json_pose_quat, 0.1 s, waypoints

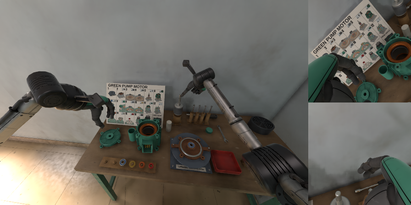R 706 -121 285, 32 38 -87, 77 -64 0, 84, tips 15 -3 125, 23 97 125, 6 96 125, -10 40 66, -21 39 60. L 403 232 318, 1 0 -100, -99 14 -1, 36, tips 15 -21 125, 24 -72 125, 7 -72 125, -10 -40 66, -21 -40 59. Base. Camera 112 10 632, 80 9 -59, 11 -99 -1
{"right": {"position": [0.706, -0.121, 0.285], "rotation": [0.110, -0.876, -0.408, -0.234], "gripper": 0.084, "thumb": [0.015, -0.003, 0.125], "index": [0.023, 0.097, 0.125], "middle": [0.006, 0.096, 0.125], "ring": [-0.010, 0.040, 0.066], "little": [-0.021, 0.039, 0.060]}, "left": {"position": [0.403, 0.232, 0.318], "rotation": [0.003, -0.655, 0.755, -0.006], "gripper": 0.036, "thumb": [0.015, -0.021, 0.125], "index": [0.024, -0.072, 0.125], "middle": [0.007, -0.072, 0.125], "ring": [-0.010, -0.040, 0.066], "little": [-0.021, -0.040, 0.059]}, "base": [0.000, 0.000, 0.000]}

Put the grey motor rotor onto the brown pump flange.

{"right": {"position": [0.715, -0.109, 0.245], "gripper": 0.083, "thumb": [0.014, -0.002, 0.124]}, "left": {"position": [0.402, 0.231, 0.317], "index": [0.024, -0.071, 0.125], "ring": [-0.010, -0.040, 0.065]}, "base": [0.000, 0.000, 0.001]}
